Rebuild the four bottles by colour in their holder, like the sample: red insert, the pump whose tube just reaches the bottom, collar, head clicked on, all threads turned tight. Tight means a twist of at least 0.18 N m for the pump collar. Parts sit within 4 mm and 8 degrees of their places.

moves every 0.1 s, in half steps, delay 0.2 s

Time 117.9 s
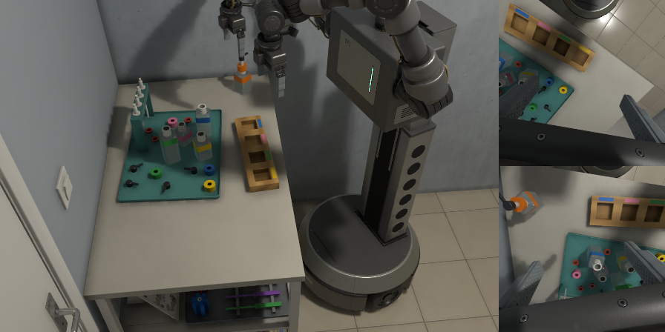C544 R476742646500600500544500410110e498666704 L506725567500600500545500410110e576646551

hold
B499500503
B496500512
B493500524
B489500535
R504498496 L504498496 B486499545
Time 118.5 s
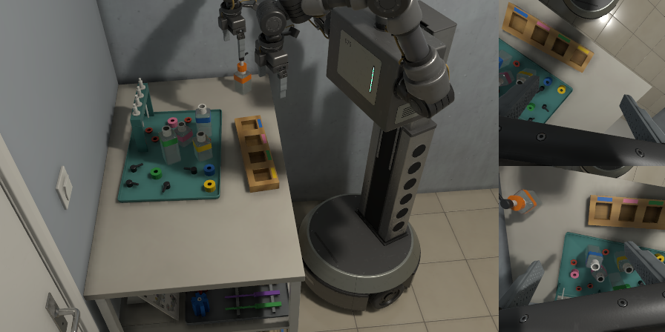C544 R476743642501600500547500412110e497666701 L509725564500600500548500412110e580646550

R504498496 B483499555
L504500498 B480499562
R500500498 B478499568
B477498574
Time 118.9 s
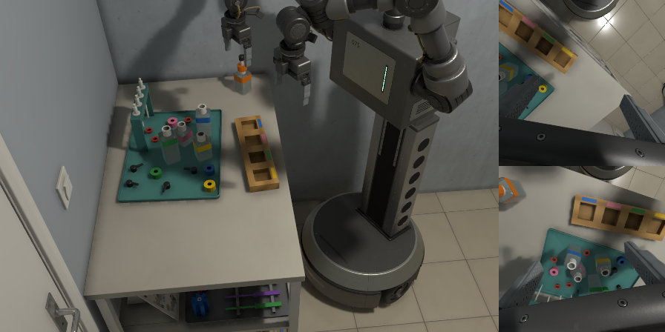C544 R481742624501600500561500420110e492666687 L526725553500600500561500421110e598645551

R502498500 L502498500 B476498577
B476498576
B476498575
B477498572
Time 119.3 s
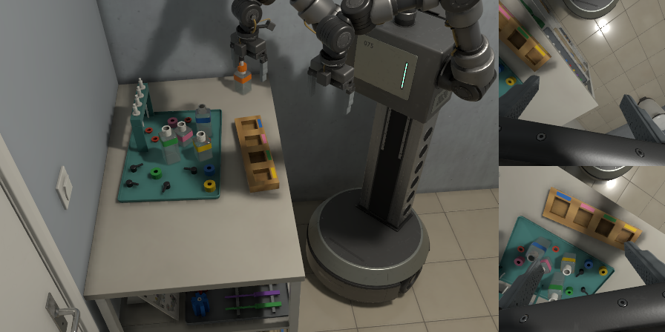C544 R493742601500600500577500437110e489666664 L554725542500600500578500437110e624645557

B478498569
B480499563
B482499555
B485499548
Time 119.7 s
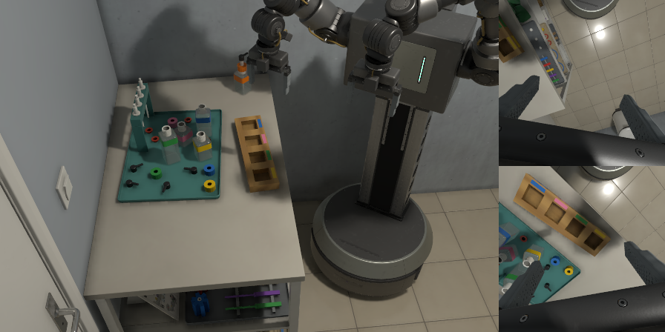C544 R509742583500600500589500454110e491666643 L580725538500600500589500455110e646645567

R498500502 B488499538
B492499527
B495500515
R496502502 L494500501
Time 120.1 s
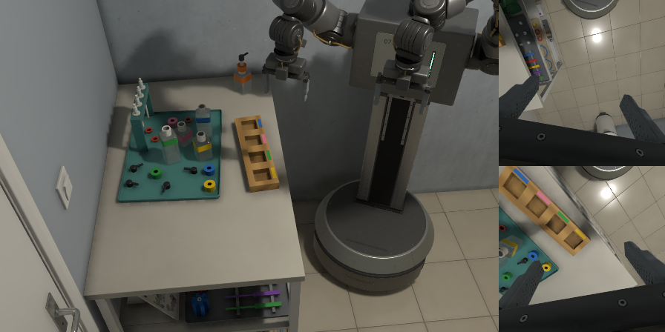C544 R518742575500600500594500465110e494666634 L594725538500600500594500465110e655645574

hold
L498500500
hold
hold
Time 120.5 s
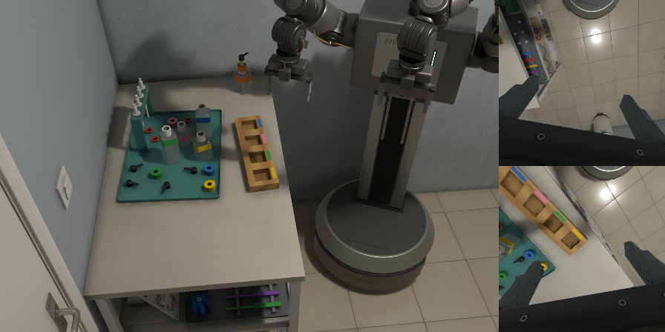C544 R519742575500600500594500466110e494666632 L595725539500600500594500467110e657645576

hold
hold
hold
R496480502500500500460e513482511
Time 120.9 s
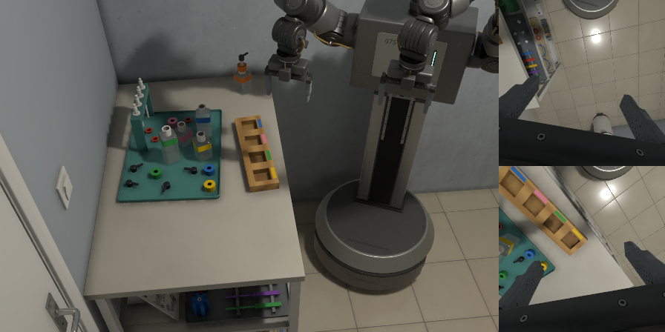C544 R519742574500600500594500466110e494666632 L596725538500600500594500467110e657646576

R490462503500498500460e524470520
R473480509500496500460e510486523
R450512515500494500460
R422540520500492500460e473520527
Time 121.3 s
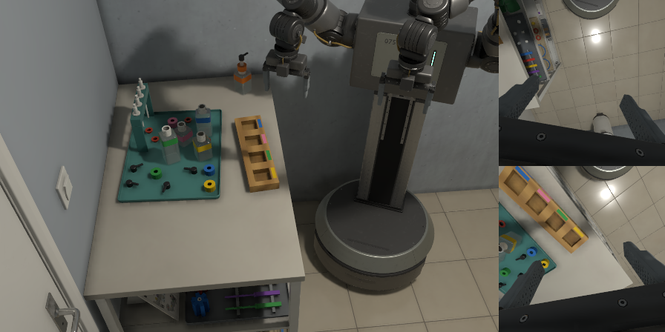C544 R516738575500600500595500468093e497663635 L596725539500600500594500467110e657646576

R403560525500490500466e467526531
R401566526500490500500
R403564526500490502500
R403564526500490502500e472534521
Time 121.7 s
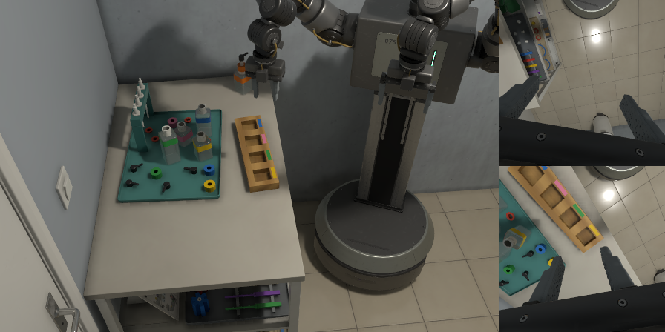C544 R500747579501600500596499473045e492667640 L595725538500600500594500467110e657645576

R403564526500488502500e476530518
R401564526500488502500
R401566526500490502500
R399568528500490502500
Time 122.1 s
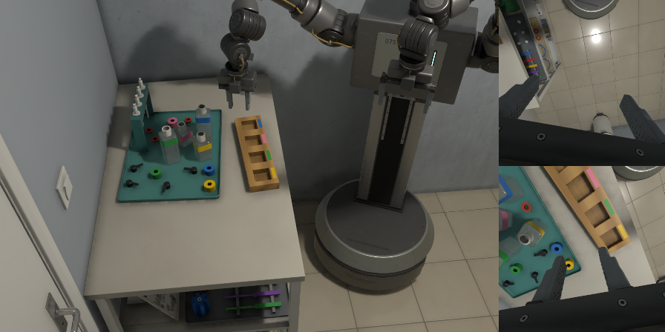C544 R476763586501600500598499483045e483677646 L596725539500600500594500467110e657645576

R401566526500490502500
R405564525500490502500
R413562524500490502500
R440558516500492502500
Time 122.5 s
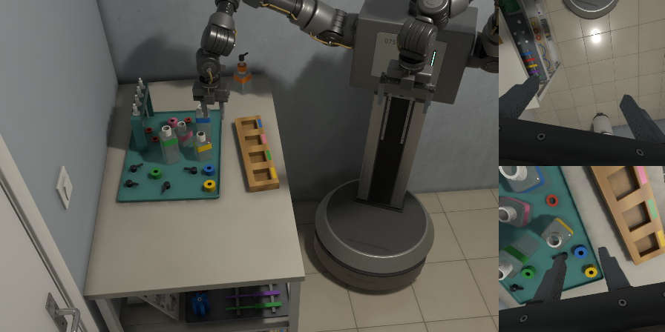C544 R457776591501600500599499489045e478684646 L596725539500600500594500467110e657646576

R469552507
R488528501
R498508500
hold
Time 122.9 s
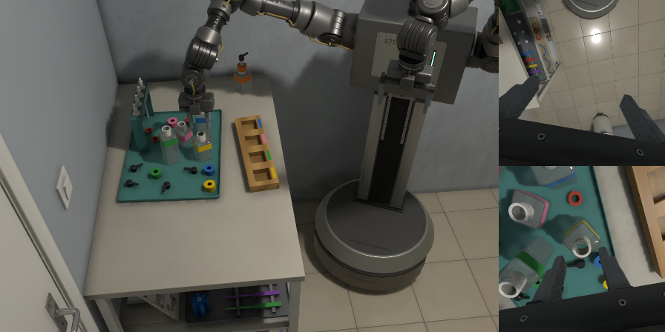C544 R445788594500600500600500494045e474693644 L595725539500600500594500467110e657646576

hold
hold
hold
R500522498
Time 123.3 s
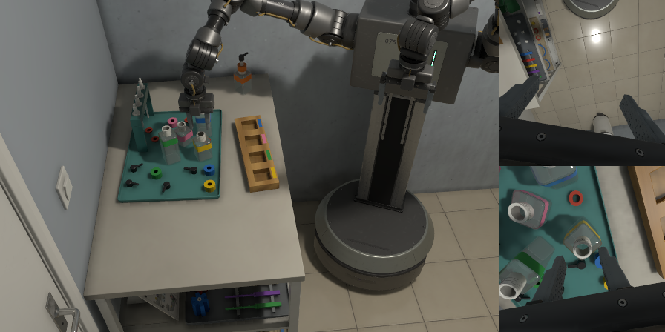C544 R446788594500600500600500494045e474693644 L596725539500600500594500467110e657646576

R502544496
R502550498
R500544500
R500526500
